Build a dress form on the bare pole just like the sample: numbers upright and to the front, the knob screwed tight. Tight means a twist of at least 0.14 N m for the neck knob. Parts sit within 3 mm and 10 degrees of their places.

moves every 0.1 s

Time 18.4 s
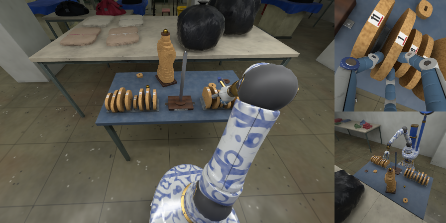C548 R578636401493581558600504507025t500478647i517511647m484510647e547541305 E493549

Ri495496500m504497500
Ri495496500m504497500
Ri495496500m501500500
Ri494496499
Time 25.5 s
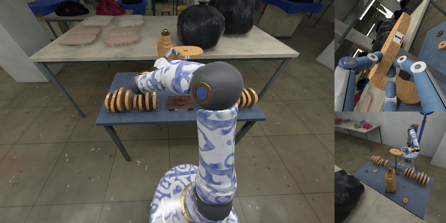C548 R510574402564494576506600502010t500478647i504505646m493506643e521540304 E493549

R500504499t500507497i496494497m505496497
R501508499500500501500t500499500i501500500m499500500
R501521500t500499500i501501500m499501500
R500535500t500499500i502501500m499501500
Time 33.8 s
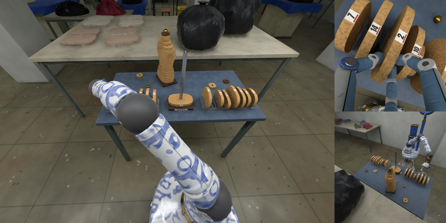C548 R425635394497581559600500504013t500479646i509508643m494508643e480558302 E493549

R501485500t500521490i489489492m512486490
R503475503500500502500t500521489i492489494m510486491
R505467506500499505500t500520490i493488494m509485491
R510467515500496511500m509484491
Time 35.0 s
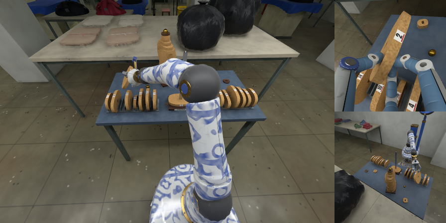C548 R443612420448547571573567509011t500479646i507507643m495507643e519547316 E493549

R537474500511515521500
R535469493511517519500i497487495m504482493
R537466491511519518500
R536464489511521517500t500523488i498487495m503482493
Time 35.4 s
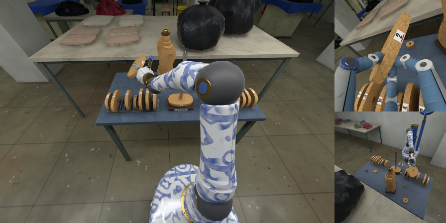C548 R459598418458519589552585506011t500479647i508507643m495507643e525541307 E493549

R536464489511522515500
R536464489510523514500
R536463488510524514500i499486495m502482493
R536464488509525513500
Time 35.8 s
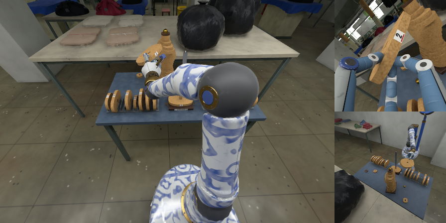C548 R477581414488499599535594505011t500479647i508507643m495507643e523536296 E493549

R536465488508526512500
R536467487506526512500
R537470486505526513500
R537475486504527513500
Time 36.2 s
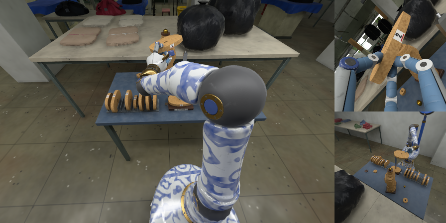C548 R494567408527491596519598504011t500478647i508506643m495507643e523535291 E493549

R536480486502526513500
R530491488501522511500t500524487i499486496m502483494
R523502491501517508500
R512508495500510505500
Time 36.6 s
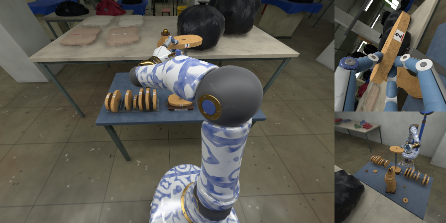C548 R509562402557495582504600503011t500479647i508506643m495507643e521535292 E493549

R504509498500504502500
R501506500
R500503501500501500500
hold
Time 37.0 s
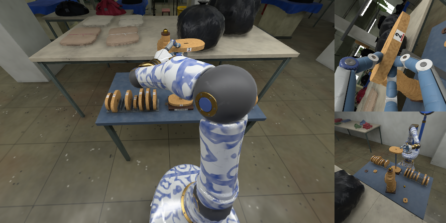C548 R510565402560496580503600502011t500479647i508506643m495507643e521536294 E493549

hold
R499501501501502500500
R499502501501504501500
R498504503502506501500
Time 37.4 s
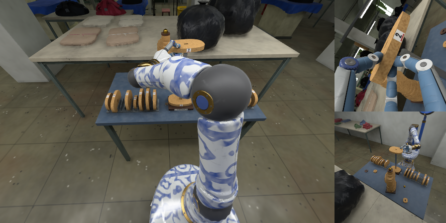C548 R510566402563496578502600503011t500479647i508506643m495507643e520537296 E493549

R498506502503507501500
R498510502502506501500
R500512501t500519491i497493498m503490496
R500515500500501500500t500507497i500496499m501496499
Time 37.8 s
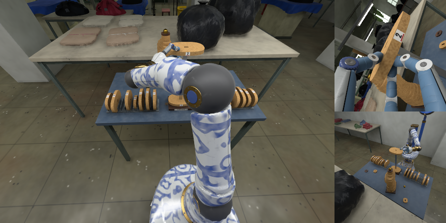C548 R509570402569495572501600505011t500479647i508507643m495507643e517540302 E493549

R500519500t500499500i501500500m499500500
R500529500t500498500i501500500m499500500
R500539501t500499500i502501500m498501500
R500547501t500499500i502501500m497501500
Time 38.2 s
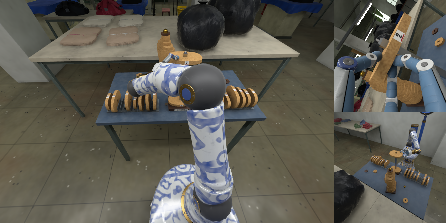C548 R509582402569495572501600506015t500476647i510508643m494508644e515543307 E493549

R500551500t500495500i507504501m492503501
R500552500t500493499i511505502m484506502
R500553501t500496499i510504502m485505502e491524529
R500553501t500501500i508503502m489503502
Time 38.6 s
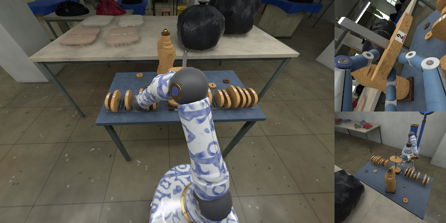C548 R509605402569494572502600506034t500470646i519512645m481513645e510551319 E493549

R501553500m495501501
R500552500500501501500m498500501
R500551500
R500549500
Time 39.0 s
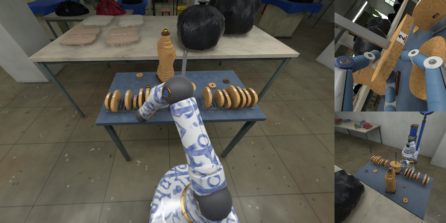C548 R509628402569495572501600506039t500472647i523513646m476514646e505565330 E493549

R500545500499500500500
R500532500
R500518500i501500501
R501508500
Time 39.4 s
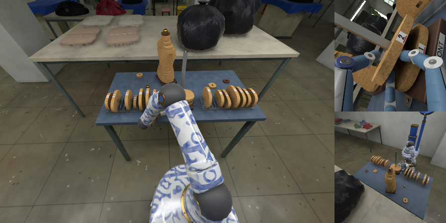C548 R509642402569495572502600506039t500472647i523514646m476514647e501575336 E493549

hold
hold
hold
R498500495
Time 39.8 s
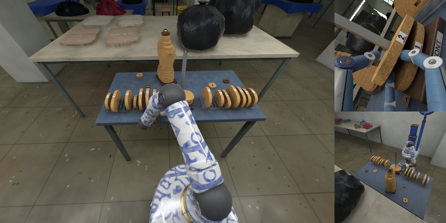C548 R509643402569495572501600506039t500472647i524514647m476513647e501575336 E493549

R496500490
R493499483m501501500
R493497478
R497489477496499499500
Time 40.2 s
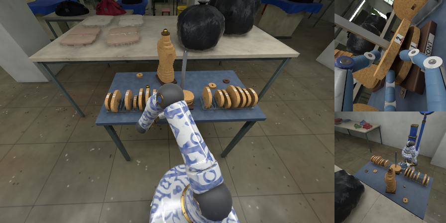C548 R507642395569495572501600506040t500472647i524514647m476514647e500574334 E493549

R505479483491498497500m500499500
R520468496487496495500
R534464510483494493500
R543467520481493491500
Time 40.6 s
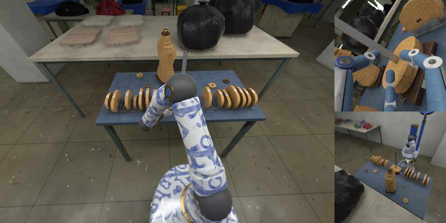C548 R514631394564505577509599487039t500472647i524514647m476514647e510557325 E493549

R547473526482492490500
R550478530483491489500
R551480531484491489500
R551482532484490488500
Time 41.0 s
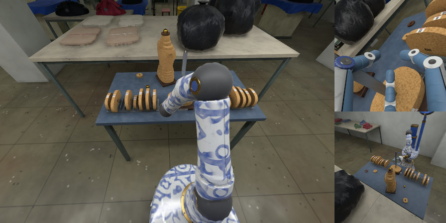C548 R535621406557516581527589464039t500472647i524514647m476514647e525545314 E493549

R552483532484489487500
R553485531484488486500
R553487530485487485500
R553491529484485485500
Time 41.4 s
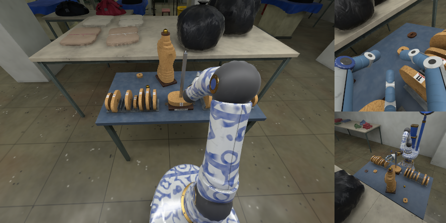C548 R558615420547525585551570451039t500472647i524514647m476514647e534542310 E493549

R552497527484485485500
R550506524483485485500
R547514520483484486500
R543518513482483487500
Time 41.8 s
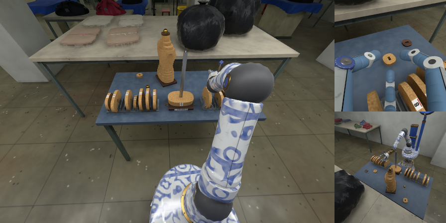C548 R579618431534538586575543451039t500472647i524514647m476514647e544545313 E493549

R539518505481484488500
R534511494481484490500
R530503482481483492500
R528494470481483492500
